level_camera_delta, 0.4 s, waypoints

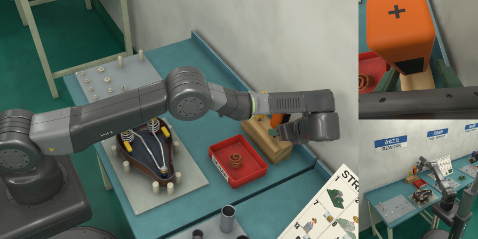R 313 892 824, -23 72 65, 94 0 33, 66. Base. Camera 1002, -1 72 70, 100 1 0

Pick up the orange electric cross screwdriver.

R497456483478496492500 B500500500
